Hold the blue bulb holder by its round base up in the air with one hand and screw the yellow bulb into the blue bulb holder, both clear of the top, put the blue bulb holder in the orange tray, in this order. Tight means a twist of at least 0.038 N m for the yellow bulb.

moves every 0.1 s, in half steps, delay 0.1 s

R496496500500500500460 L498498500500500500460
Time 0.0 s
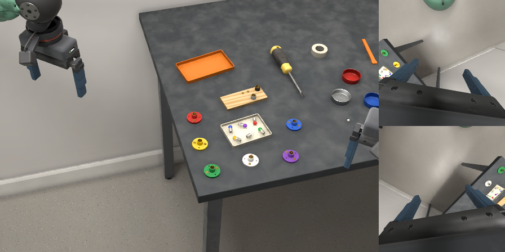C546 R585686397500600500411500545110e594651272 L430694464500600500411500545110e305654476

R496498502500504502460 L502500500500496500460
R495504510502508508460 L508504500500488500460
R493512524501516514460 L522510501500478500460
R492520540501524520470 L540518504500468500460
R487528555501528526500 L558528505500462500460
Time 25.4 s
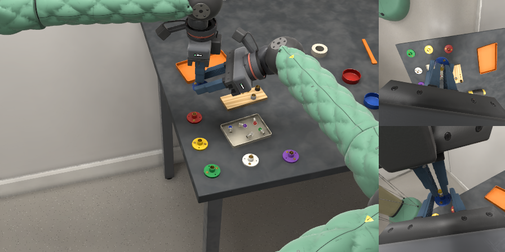C546 R505715488411545508509500600039e580667361 L507710488500600500532500595009e380663483

L498498498498612500500e512512499
L498496498500610498500
L498498498500612498500
L498502496500612500500e514514497
L500496498500612500500
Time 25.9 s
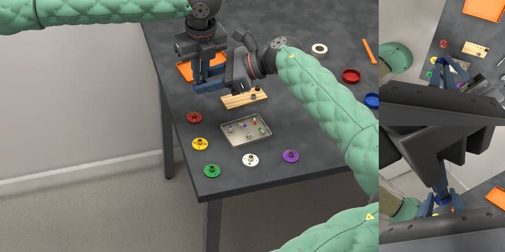C546 R505715488411545508509500600039e580666361 L507710488500600500597500523009e380664483

L498496498500612500500e516506497
L498496498498612500500
L496496496498612500500e512510499
L498496498500608500500
L498496498500598500505
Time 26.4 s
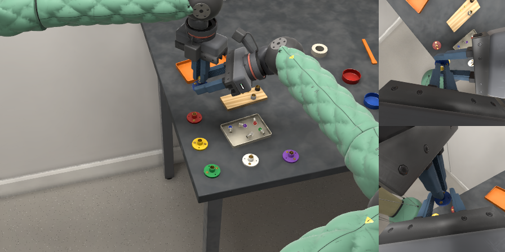C546 R505714488411545508509500600039e580666361 L507710488500600500571500429009e380664483

L498502498500566500500
L498496498500526498500
hold
L496498500500500500500
hold
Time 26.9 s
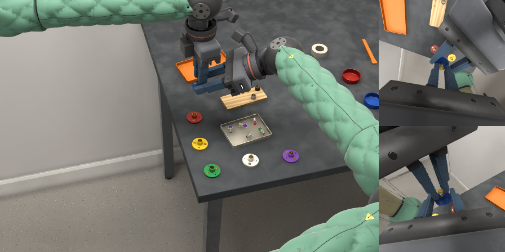C546 R504715488411545508509500600039e580666361 L507710488500600500538500408014e380665483

hold
L498488498500454500504
L496482498500410500500
L496484498500388500500e514500497
L496492500500390500500e510502499
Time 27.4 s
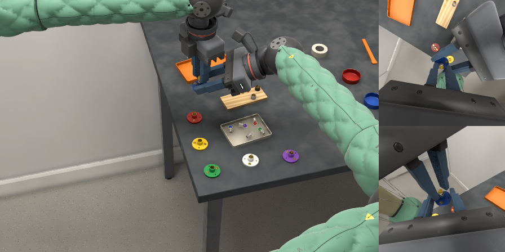C546 R505715488411545508509500600039e580666361 L507709488500600500572500431018e381664483

L498494500500388498500e512506497
L498494498500386498500
L496500498500390500500
L498492500500388500500e514504499
L496498498500388500500e512502497
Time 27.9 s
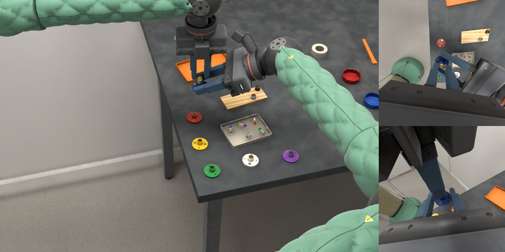C546 R505714488411545508509500600039e580666361 L507708488500600500597500526018e380664483

L496496498500388500500
L498500498498390500500
L500492500500388500500e516504497
L496498500500388500500e512506499
Re493510516 L496496498500390500500
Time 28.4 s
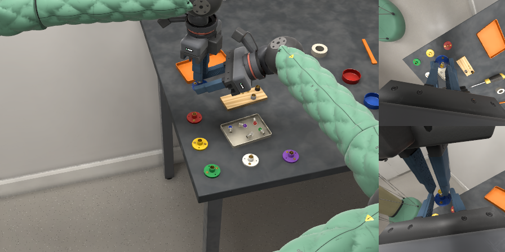C546 R505715488411545508509500600039e580666361 L507708488500600500538500593018e381664483

Re493516516 L496500498500388500500e512508497
L498500498500388500500
L498490502500388500500
L496496498500388500500e512506499
Re493512516 L496498498500390500500
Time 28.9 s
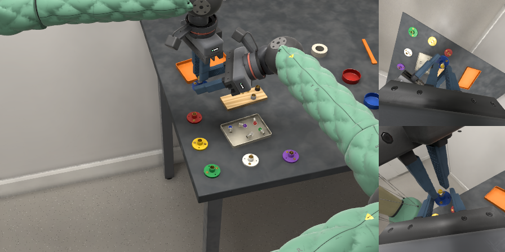C546 R505715488411545508509500600039e580665361 L507708488500600500433500575018e380664483

L498496498500388500500e514504497
L498502500500388500500
L498492500500388498500
L496500498500388500500e510508499
Re493512516 L496502498500388500497
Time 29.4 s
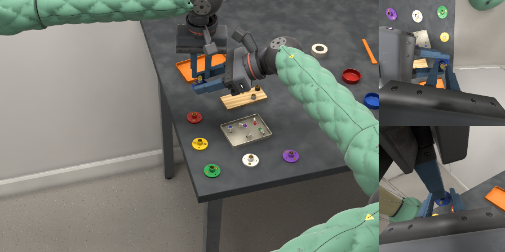C546 R505715488411545508509500600039e580666361 L507708488500600500401500483018e380664483

L498506498500392500500e514508497
L496514500500400500500
L498500502500432500497
L498500498500474500500
L498498498500496498497
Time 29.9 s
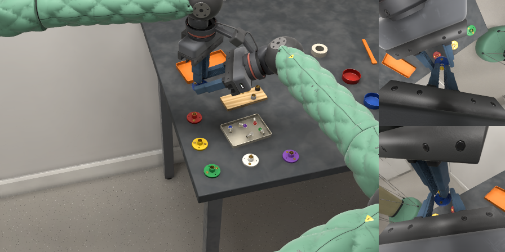C546 R505714488411545508509500600039e580667361 L507710488500600499443499418012e380665483

hold
L496496498500500500500
hold
hold
L498496500500546500500
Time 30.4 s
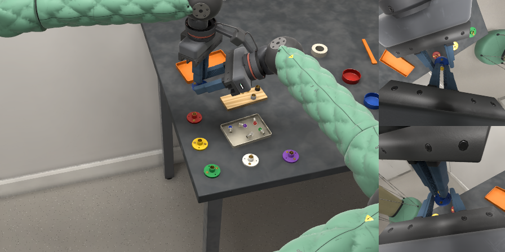C546 R504715488411545508509500600039e580667361 L507710488500600500444500417010e380665483

L498496500500590500500
L498498498500612498500e512510499
L496498498500612498500
L496496500500612500500
L498500500500610500500
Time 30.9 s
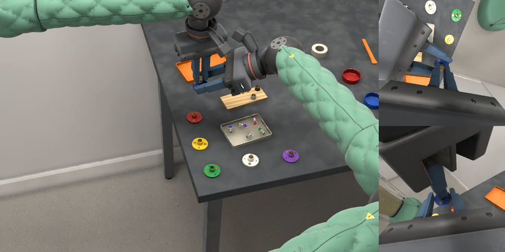C546 R504715488411545508509500600039e580666361 L507710488500600500401500485010e380666483

L500496500500612500500
L498496500500612500500
L498496498500612500500
Re493512518 L498496498500612498500e510494497
L498496498500612498500
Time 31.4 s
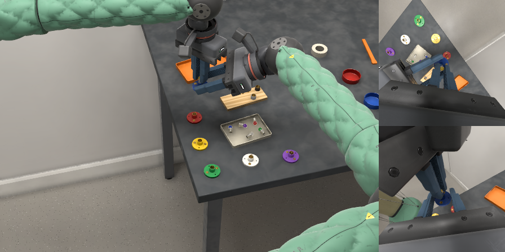C546 R505715488411545508509500600039e580666361 L507711488500600500436500577010e380666483

L498494500500612500500
L498494498500612500500e514506497
Re491518518 L498498498500610498500
L498498498500610498500
L498498498500614500500e514510497
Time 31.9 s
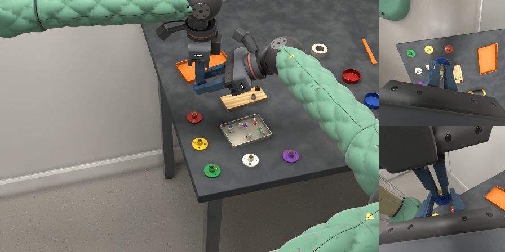C546 R505715488411545508509500600039e580667361 L507711488500600500531500595010e380666483

L500494498500612500500
L498496496500612500500e514504497
L498498496500612500500
L498496498500614500500
L498496498498610500500e514508497
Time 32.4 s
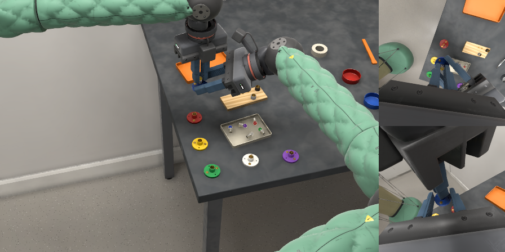C546 R505715488411545508509500600039e580667361 L507711488500600500595500532010e380666483

L498496498498610500500
L498496498498610498500e512508499
L498494498500614498500
L496496496500608498500
L498502496500598500504
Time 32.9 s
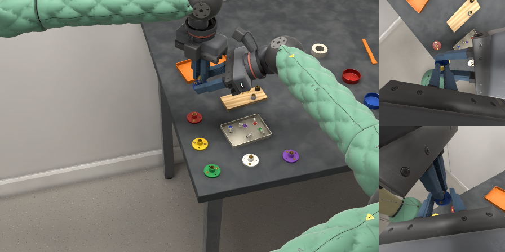C546 R505714488411545508509500600039e580666361 L507710488500600500571500430010e380666483

L500496498500566500500
Re491512518 L498496498500526500500e512500497
L496496498
hold
hold
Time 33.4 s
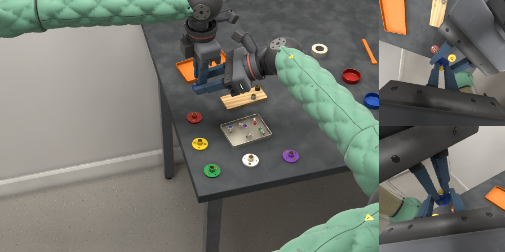C546 R504715488411545508509500600039e580666361 L507711488500600500538500408013e380665483

hold
hold
hold
L496490498498456500504
L496482498498410500500
L496482498500390500500e514498497
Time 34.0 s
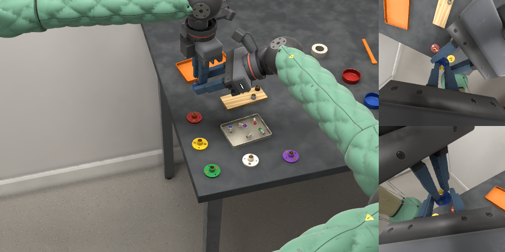C546 R505715488411545508509500600039e580666361 L507709488500600499565500424017e380666483

L498490498500388500500e514498497
L498496500500386500500e512506499
Re491508518 L498498500500388500500
L496498500500386500500e512508497
Re493520514 L496500498500388500500
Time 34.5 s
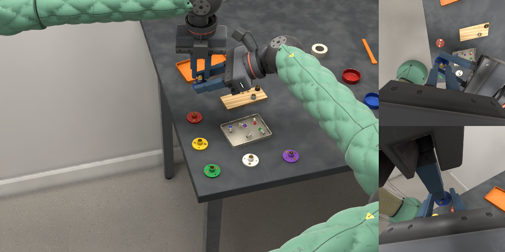C546 R504715488411545508509500600039e580667361 L507709488500600500599500515017e380665483

L498492500500388500500
L498492498500388500500
L496502498500390500500
L498498500500388500500
L498496500500388500500e516506497
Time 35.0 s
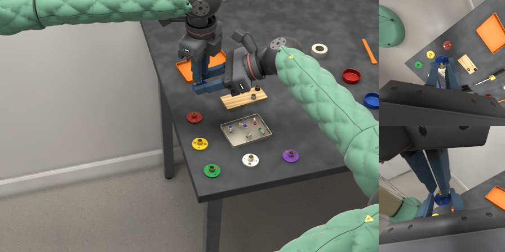C546 R504715488411545508509500600039e580667361 L507709488500600500538500593017e380664483

L496496498500390500500
L496494498500388500500
L496498498498386500500e512508499
L498498500500388500500
L498496500500388500500
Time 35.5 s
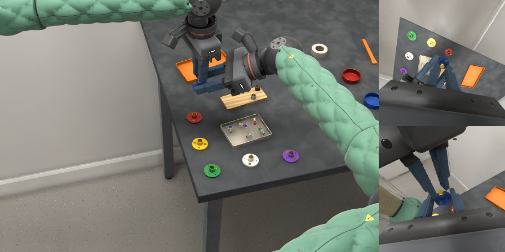C546 R505714488411545508509500600039e580666361 L507708488500600500450500587017e380664483

L496500498500386500500e512510497
L498496500500388500500
L498496500500388500500e514502497
L498494498500388500500
L496500498500388500500
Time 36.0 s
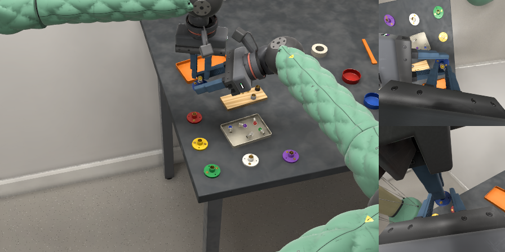C546 R505714488411545508509500600039e580667361 L507708488500600500400500492017e380663483

L496502498500390500497e508514498
L496506500500394500496
L498508500500404500500e510510497
L498510498500434500497
L498500498500470500500
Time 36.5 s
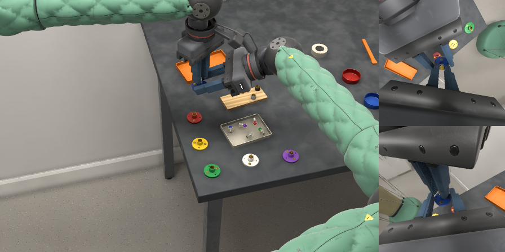C546 R504715488411545508509500600039e580668361 L507711488500600499441499419011e380665483

L498492498500494498497
hold
hold
hold
hold
L496498500502546500500
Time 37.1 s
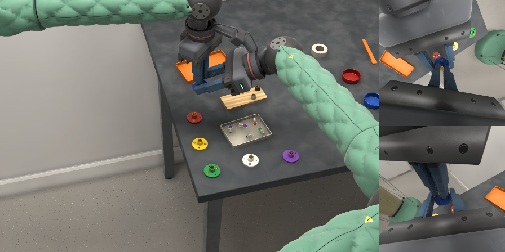C546 R505715488411545508509500600039e580667361 L507711488500600499444500417009e380664483

L496496500502590500500e512508499
L496496498500612500500
L498496498500612500500e514508497
L498502498500614500500
L498496500500612500500e514506497
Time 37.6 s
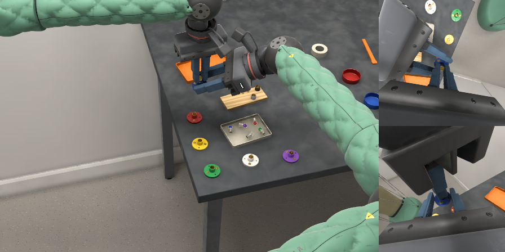C546 R504715488411545508509500600039e580667361 L507711488500600500401500486009e380665483

L498494500500610498500
L496496498500612498500
L498496500500612500500e516506497
L498498500500612500500
L500498498500610500500
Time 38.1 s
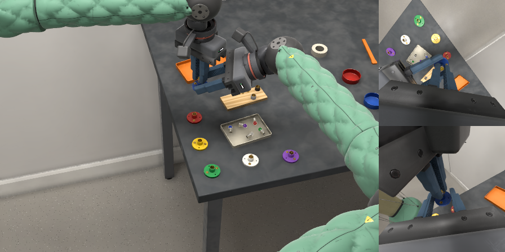C546 R505715488411545508509500600039e580667361 L507711488500600500436500577009e380665483

L498498498500610500500e514510497
L498496498500610500500
L498496498500614498500e512506499
L498496498498614498500
L498496498500612500500
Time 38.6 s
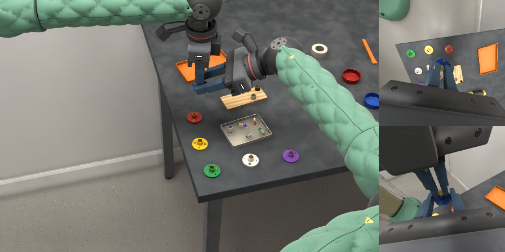C546 R505714488411545508509500600039e580666361 L507711488500600500532500595009e380665483

L498502496500612500500
L500496498500614500500
Re493512518 L498496498500612498496e512502497
L498496500500610498508
L496496500500610500500
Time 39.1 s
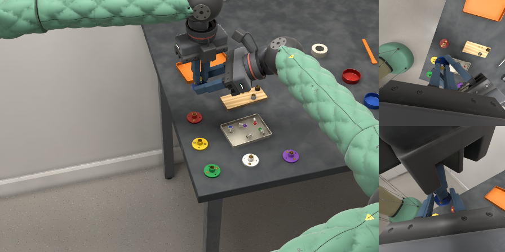C546 R505715488411545508509500600039e580666361 L507711488500600500597500522010e380666483

L498494500500610500500e516504497
L498496498500612500500
L498496498500612498500
L498498498500606498500e508512498
Re491516518 L498498500500600498510
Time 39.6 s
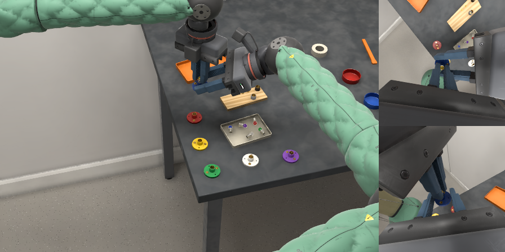C546 R505715488411545508509500600039e580666361 L507711488500600500571500429010e380666483

Re491518516 L498496498500566500504e514504497
hold
L498494496498506500500
L496498498
hold
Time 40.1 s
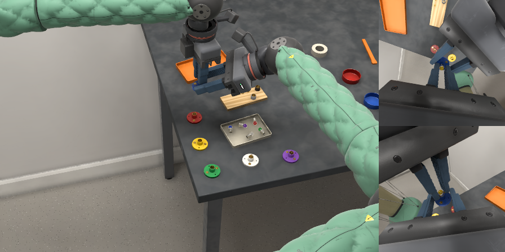C546 R504715488411545508509500600039e580666361 L507711488500600500539500408014e380665483

L498498498500500500500
hold
hold
L496484498
L496474498500500500536
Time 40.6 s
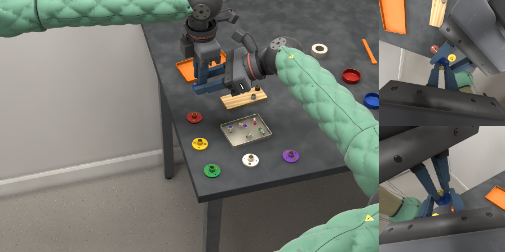C546 R505715488411545508509500600039e580666361 L507711488500600500539500408014e380665483

R498500508500504500500 L492474502
R499506518500510500500 L486482505
R502514536500516500500 L469484514
R505522558500520498500 L455484523
R505532580500522498500 L440484531
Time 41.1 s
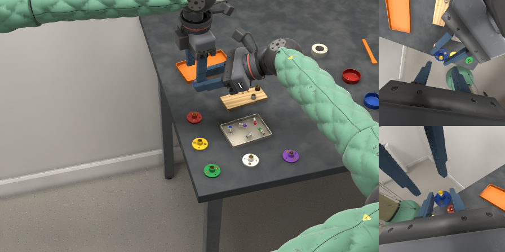C546 R505718496412545517519500598039e579669364 L501705491500600500539500408050e375663484

R507538595502524500500e456538568 L436486530e456502505
R508544607502526500500e447540581 L444490527e462502506
R510546613500526500500e437544585 L459492518e476504503
R509548615500526498500e429550590 L475494509
R512550611502526498500e425554586 L488494505
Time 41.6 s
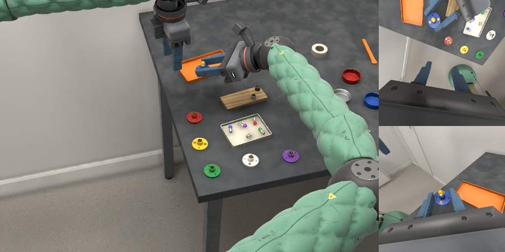C546 R508730524418545534539501592039e567676381 L489704497500600500538500408050e364662485

R510550605502526498500e421552582 L494494502
R509548593500526500500e422552574
R506538572500524500500e430546564
R505532552502520500500
R504520530502514498500
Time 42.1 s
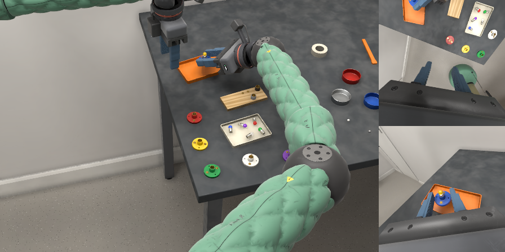C546 R509742545426545549555501583039e554684393 L489703497500600500539500408050e363662485

R501512514500510498500
hold
hold
R500496498
L498498498
hold
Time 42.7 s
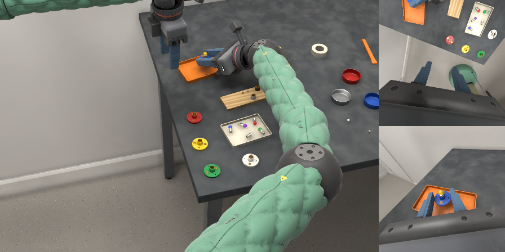C546 R510744549429546554560500580039e552686395 L489703497500600500539500408050e363662485

hold
hold
L500496496
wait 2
L500498498
hold
R498500498
R498504498
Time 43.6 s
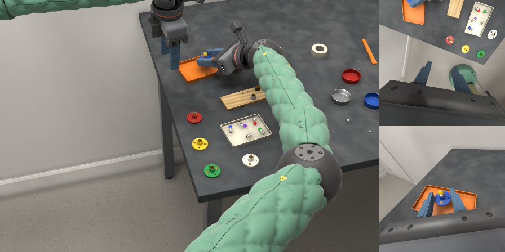C546 R510744549429546554560500580039e552686395 L489704497500600500539500408050e363662485

R498512498
R496520500
R496522500
R496512498
R498502498
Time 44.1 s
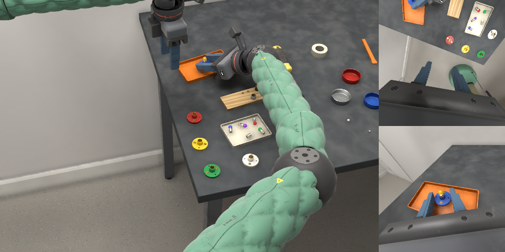C546 R510750549429546553560500580039e550689396 L489704497500600500539500408050e363662485

hold
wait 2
R500498498500500500510
R500498498500500500508
hold
R498496496
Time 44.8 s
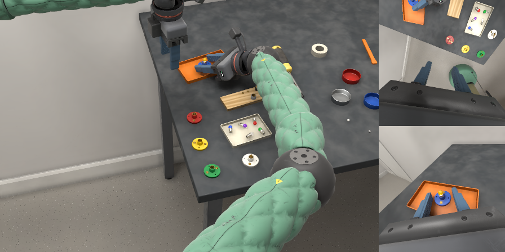C546 R510750549429546553560500580047e550690396 L489704497500600500539500408050e363662485

R498494496
R504480494
R511460489
R525434477
R536420468
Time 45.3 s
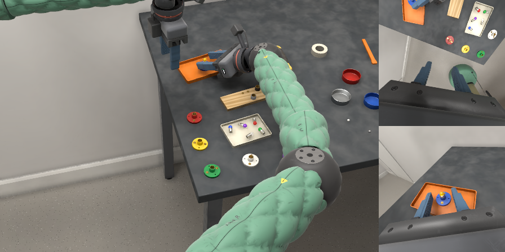C546 R512743547429546554560500580047e554685393 L489704497500600500539500408050e363662485

R540422466e521466485
R532438472e510476493
R519462481e500496500
R509480490e489506511
R502492496 L498498500
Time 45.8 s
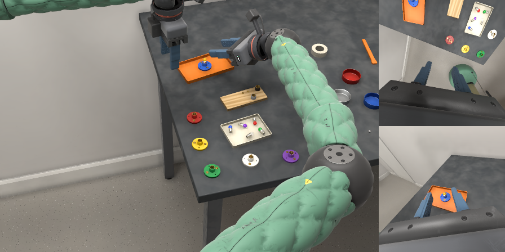C546 R519731541429546554560500580047e561677387 L489704497500600500539500408050e364662485

hold
hold
hold
hold
R498496498
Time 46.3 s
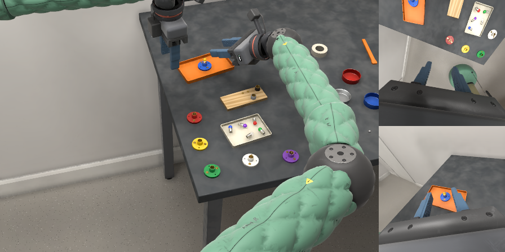C546 R520730541429546554560500580047e562676387 L489703497500600500538500408050e363662485

L498498498
hold
hold
hold
hold
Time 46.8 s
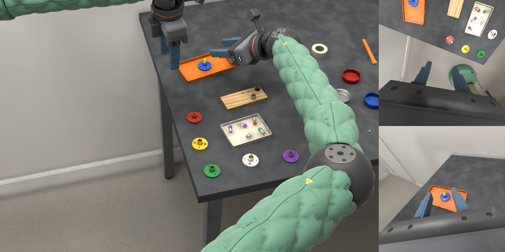C546 R520730541429546553560500580047e562676387 L489704497500600500539500408050e363662485

done
